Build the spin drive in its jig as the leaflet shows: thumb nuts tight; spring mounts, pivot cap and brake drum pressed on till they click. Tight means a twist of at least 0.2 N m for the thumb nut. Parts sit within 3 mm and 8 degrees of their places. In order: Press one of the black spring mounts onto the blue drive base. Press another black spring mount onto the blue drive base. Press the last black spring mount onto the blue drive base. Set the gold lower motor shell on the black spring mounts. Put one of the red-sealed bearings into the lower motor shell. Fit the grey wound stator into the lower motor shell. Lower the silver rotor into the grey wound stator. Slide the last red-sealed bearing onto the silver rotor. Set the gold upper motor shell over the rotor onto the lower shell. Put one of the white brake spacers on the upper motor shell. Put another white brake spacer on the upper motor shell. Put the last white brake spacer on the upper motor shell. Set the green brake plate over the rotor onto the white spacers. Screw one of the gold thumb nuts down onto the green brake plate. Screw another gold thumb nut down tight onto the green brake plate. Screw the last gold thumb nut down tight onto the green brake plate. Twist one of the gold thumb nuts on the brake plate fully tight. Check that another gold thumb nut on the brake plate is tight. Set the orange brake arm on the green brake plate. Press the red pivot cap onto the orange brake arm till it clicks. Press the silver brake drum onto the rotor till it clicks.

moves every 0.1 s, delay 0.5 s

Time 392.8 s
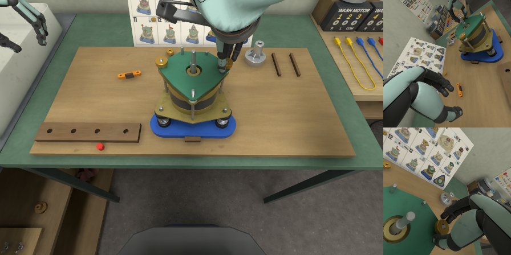C560 R520563325500600500540500591029t512519604i520560605m506561605e577492283 L427553326500600501417501444029t513482604i520441605m505440605e375518249 E500546

R501499500500446501500
R501499501500448501500
R500499500499457502500
R500499499499469502500
R500499498500483501500
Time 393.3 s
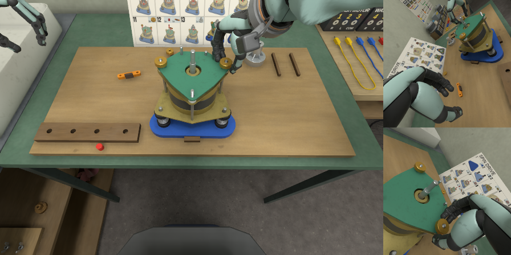C560 R519563324501600500442501582029t512519604i520560605m506561605e603511281 L427553326500600500417501444029t513482604i520441605m505440605e375518249 E500546

R500498498t500502500i500497500m500497500
Rt500504500i500495500m500495500
Rt500504500i500495500
Rt500504500i500495500m500495500
Rt500504500i500501500m499500500
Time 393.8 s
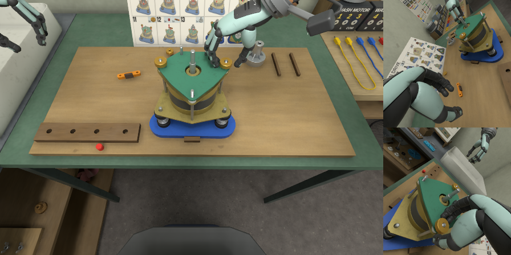C561 R519563324500600500401500510029t512519604i520560605m506561605e605525285 L427553326500600500417500444029t513482604i520441605m505440605e375518249 E500546

Rt501505499i499497499m499497499
Rt502517495i499491497m499492497
Rt503526489i498485495m499486494
R501499499500504500500t503528488i498484495m500486494
R500499499500525499500t502528488i497483494m500486494e506485491
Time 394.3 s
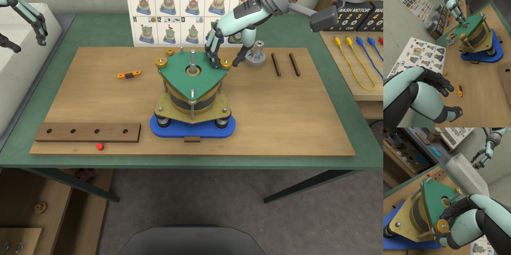C560 R519563324499600500400499505022t512522605i520556606m506556606e604525286 L427553326500600500417500444029t513482604i520441605m505440605e375518249 E500546

R500499498500547499500
R499499497500556500500
R499499498500557500500t508527488i497485495m499485494
R500499500500558500500t513527488i498488495m499484493
R501499502501555500500t514520493i498492497m499487495
R502498501501535500500t508506500i499498500m499496499
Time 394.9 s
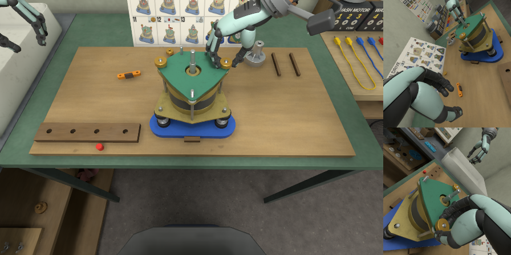C561 R519563324500600500402500522017t512525604i521555605m505555605e605522284 L427553326500600500417500444029t513482604i520441605m505440605e375518249 E500546

Rt503498501i499501500m500503501
Rt503496501i500501500m500505501
Rt503496501i500502500m500505501
Rt503496501i500502500m500504500
R501499499500500500500t503494501i500504500m500505500
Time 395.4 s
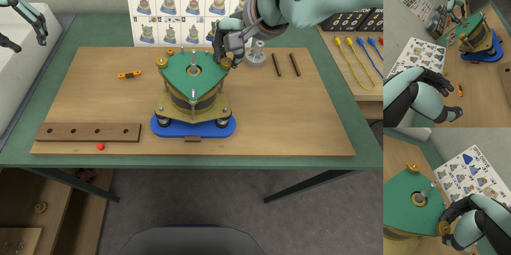C561 R519564324500600499471501596012t499528601i521551604m506554604e597505282 L427553326500600500417500444029t513482604i520441605m505440605e375518249 E500546

R501499499t508494501i499505500m500503500
Rt508496501m499500500
Rt507499501
Rt504500501i500501500m500499500
Rt503500501
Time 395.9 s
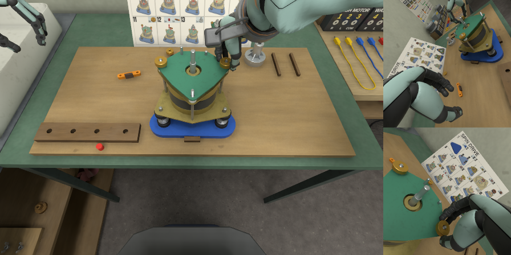C560 R519563324500600500482500598021t501523603i521555605m506559605e594502282 L427553326500600501417501444029t513482604i520441605m505440605e375518249 E500546

hold
hold
R501492499 L505502503500498500500t500502500i500497500m500498500
R502486499 L510505508500495500500
R510483499500497500500 L517510515500492501500
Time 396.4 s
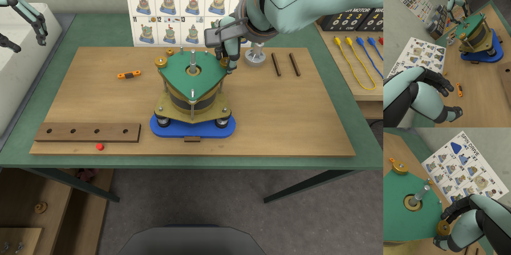C560 R519563324500600500482500598029t510518604i520560605m505560605e594502282 L427553326500600500417500444029t513482604i520441605m505440605e375518249 E500546

R521482499500493500500 L523514521500490501500
R535487499500488500500 L529518525501487500500
R545493498500484500500 L532520528501485500500
R549495498500482500500 L533521530501485500500
R550495499500482500500 L533521531501484500500
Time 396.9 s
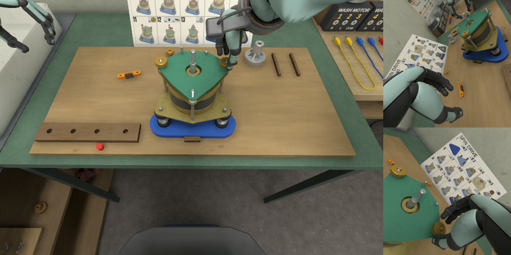C560 R519560324500600500481500598029t512518605i520560605m506560605e595501282 L430555329500600500420500439032t513483604i520438605m505438605e376518251 E500546

R549496499500482500500 L532522530501484500500
R549497498500481500500 L532522531501484500500
R549497498500482499500 L532522531502484500500e534505535
R548496499500482499500 L532522531502485500500e538504533
R542497499499484500500 L531522531501485500500e541509532
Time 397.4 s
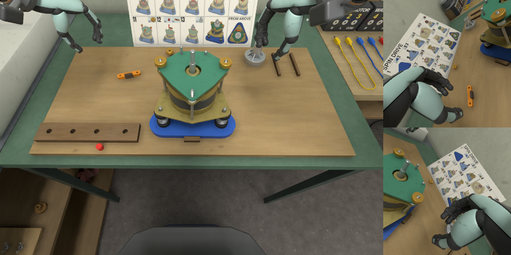C561 R540555324500600500455500589029t512518605i520560605m506560605e614508268 L445567344499600499438499421033t513484604i520438605m505438605e383520267 E500546

R535497499500486500500 L531521531501484500500e544513530
R526497499500489499500 L531522530502484500500e548515528
R517498499500493499500 L530522530502485500500
R508498498 L527520527501486500500
L523516523501488500500
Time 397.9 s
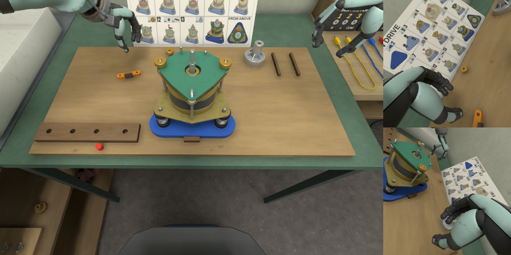C560 R567554324499600500428499569029t512518605i520560605m506560605e627516250 L463580362500600499464499407033t513484604i520438605m505438605e400522287 E500546

L517511517502491500500
L511507510502494500500
R498498499 L505503504
L501500500501499500500
hold
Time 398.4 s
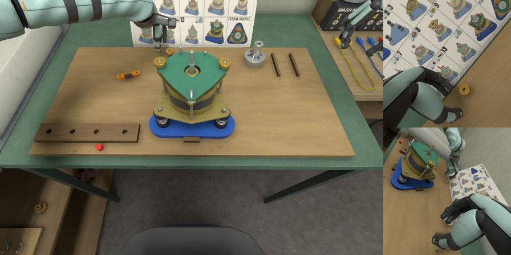C560 R578553323499600500419499559029t512518605i520560605m506560605e628518245 L479592378499600498491498400033t513484604i520438605m505438605e425530300 E500546

hold
hold
hold
R498498499
R497498499
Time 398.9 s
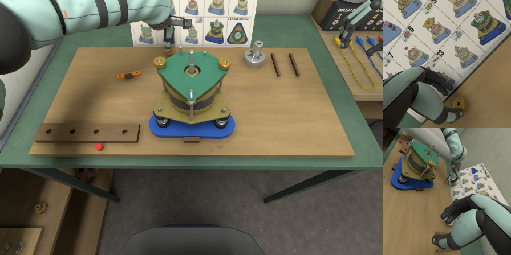C560 R578553323500600500419499559029t512518605i520560605m506560605e628518246 L483596382499600500499500400033t513484604i520438605m505438605e436535302 E500546

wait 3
L498504499
L497510499
L498512499500500499500
L499511498
L499507498
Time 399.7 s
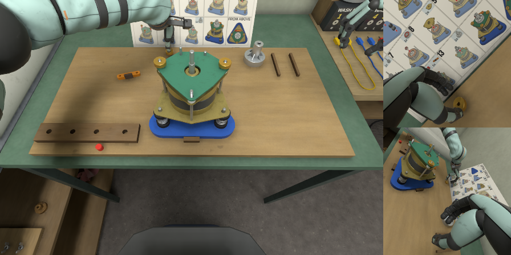C560 R577553324500600500419500559029t512518605i520560605m506560605e628518246 L483596382499600500499500400033t513484604i520438605m505438605e436535302 E500546

hold
hold
Lt500497500i500503500m500502500
Lt500494500i500505500m500505500
hold
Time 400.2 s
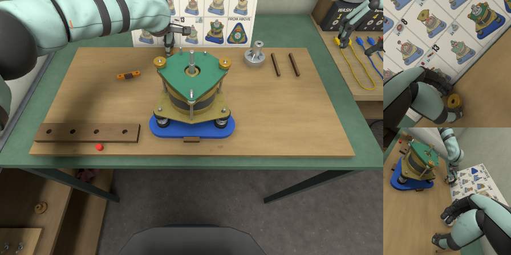C560 R577553324500600500419500559029t512518605i520560605m506560605e628518246 L483601382500600500499500400033t513484604i520438605m505438605e436538303 E500546

Lt500495500i500505500m500505500
Lt500496500i500505500m500505500
Lt500501500i500505500m500505500
Lt500497499i499501499m500501499
Lt501488497i499503499m500504498
Lt502480494i499506498m500506497
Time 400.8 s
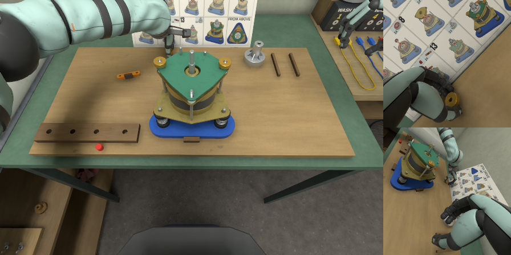C560 R577553324500600500419499559029t512518605i520560605m506560605e628518246 L483602383500600500499500400025t513479604i520442605m505442605e436538303 E500546

Lt502479493i499509498m500508497
Li499510497m499510496
Lt500488496i499507498m499508497
hold
hold
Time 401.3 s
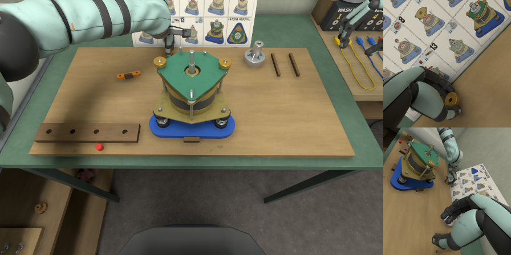C560 R577553323499600500419499559029t512518605i520560605m506560605e628518246 L483602383500600500499500400021t513478604i520445605m505444605e436538303 E500546

L499490498501499500500t501487497m500507498
L499481498501498500500
L498471497500496500500
L498461496500494500500e503479498
L498453493500493500500e502472496
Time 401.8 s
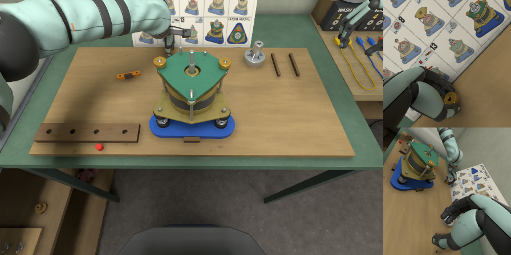C560 R577553323499600500419499559029t512518605i520560605m506560605e628518246 L483602383500600500499500400019t513476604i521445605m505444605e436538303 E500546

L498449490499492500500t501486496m500508497
L497448486499492500500t501484495i498507498
L496449481500491500500t502482494i498508498m500510496
L495453473500489500500t502481493i498509497
L495458466499488500500
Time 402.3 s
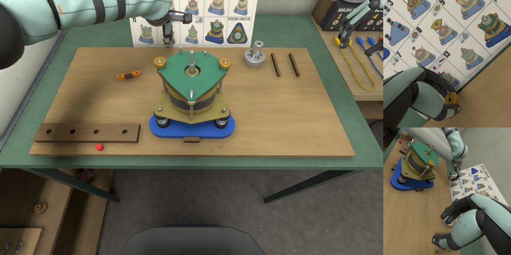C560 R577553323499600500419500559029t512518605i520560605m506560605e628518246 L483590382500600501505501400019t513476604i521445605m505444605e435531302 E500546

L496467459499487500500e496467485
L498476453499485500500
L501485449499484500500
L504491447499484501500
L508496447499484501500
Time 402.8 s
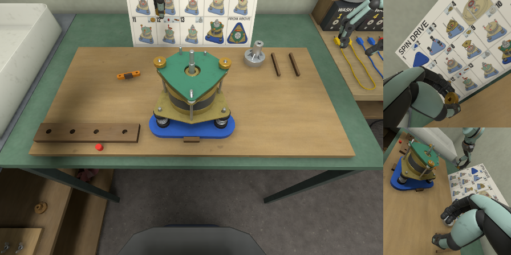C561 R577553323499600500419500559029t512518605i520560605m506560605e628518246 L481563373501600501522501402018t513476604i520445605m505444605e432513297 E500546

L511498448498484500500
L515499449498484500500
L520500450499484500500
L523501452499484500500
L525501454498484500500
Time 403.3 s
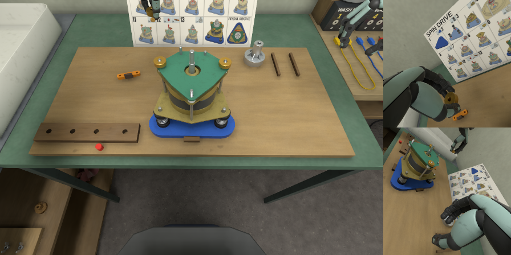C560 R577553324499600500419500559029t512518605i520560605m506560605e628518246 L482552348501600502548501412018t513476604i520445605m505444605e429495287 E500546

L525503459499485500500
L522506465499487500500
L515509477499492500500t501482494
L508510488499496500500
L502506495t500485495i499507498m500509496
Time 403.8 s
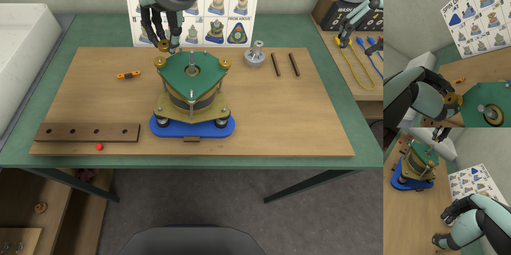C560 R577553324499600500419500559029t512518605i520560605m506560605e628518246 L491553321501600501572500430018t513476604i520445605m505444605e443482276 E500546

Lt500488497i499506499m500508497
hold
Lm500507497
L500499498500499500500
L500502499
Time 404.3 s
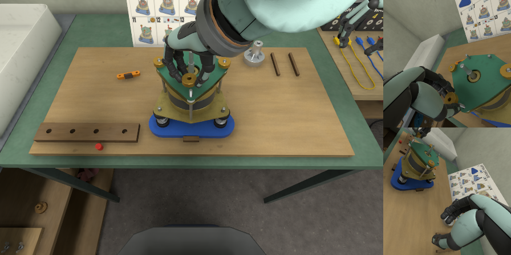C560 R577553324499600500419499559029t512518605i520560605m506560605e628518247 L501557306500600501584500445018t513476604i520446605m505444605e459478269 E500546

L500504499e505502501
L499505499e505502501
L499505499e503502502
Le502502502
Lt501485496
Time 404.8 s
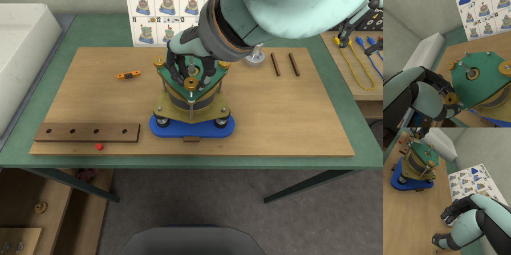C560 R577553324500600500419499559029t512518605i520560605m506560605e628518246 L501557305500600500584500446019t512477604i520446605m505445605e460478269 E500546

Lt501487496
hold
L499499498
L499501498
L499503499
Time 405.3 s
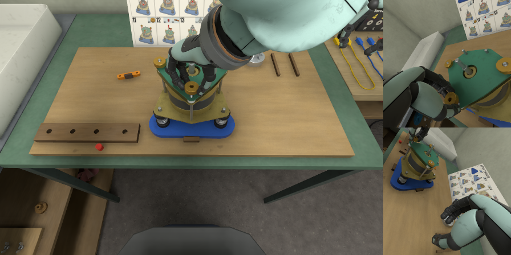C560 R577553324500600500419500559029t512518605i520560605m506560605e628518246 L502560306500600500584500446019t512477604i520446605m506444605e462479269 E500546

L500504499t502485495i499507497m499508497
L500504499500502500500t501487497i499506498m499507498
L499502499500512500500
L498500499500525500500t501486496i499507498m500509497
L498499499500539499500t501484495i499508498m500510497
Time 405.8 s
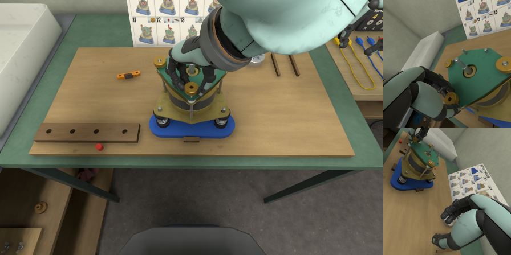C560 R577553324500600500419500559029t512518605i520560605m506560605e628518246 L502561305500600500584500446019t512476604i520445605m506444605e462479269 E500546

L498499499500549499500t501486495i499507498m500509497
L499499499500554500500t501483495i499508498
L499499499500555500500t501481494m500510496
L499499499500555499500
L499500500500555499500
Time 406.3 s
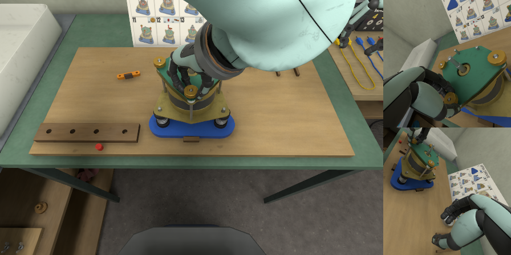C560 R577553324499600500419499559029t512518605i520560605m506560605e628518246 L502563306500600500572500431019t513476604i520445605m505444605e458480271 E500546

L499500500500556500500
L499499500500556500500
L499499500499555499500
L499500501499555499500
L500500501500556499500t499481493
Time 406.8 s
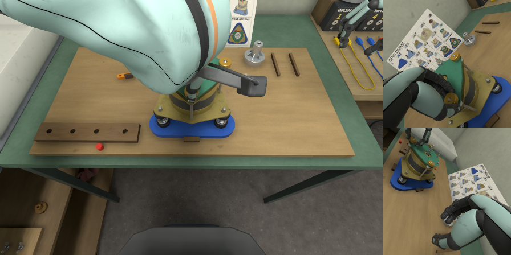C560 R577553324499600500419499559029t512518605i520560605m506560605e628518246 L502563305500600500480500402018t513476604i520447605m504445605e427491283 E500546

L500500501499556499500
L500500501499556500500
L501500500499554500500t498486496i499506498m500506498
L501499500499544500500t499495499i499502499m500503499
L501499500499529500500t500501500i499500500m500499500
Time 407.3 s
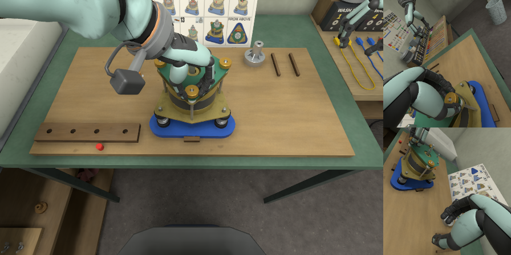C560 R577553324500600500419499559029t512518605i520560605m506560605e629518246 L502563305499600500405499470018t515476605i520447605m504446605e407514289 E500546

L501499499499505500500t499502500i500499500
L501499498499481500500t499502500i500499500m500498500
L499499498500461500500t499502500i500499500m500497500
L499499498500449500500i500498500m500498500e472479483
L499498498500444500500t500501500
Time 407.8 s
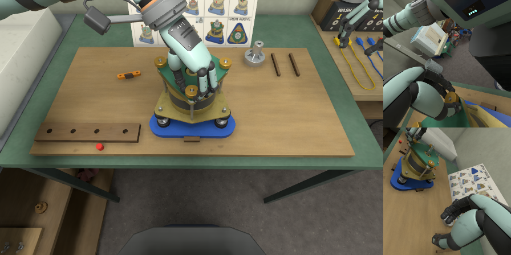C560 R577553324500600500419500559029t512518605i520560605m506560605e628518246 L501563306500600501422500563018t516476604i521445605m504445605e417529298 E500546

L499498498500443499500
L500498498500443499500i500499500
L500498498499443499500t499500500m500499500
L500498499500443499500t498500500m501499500
L500498500501443500500
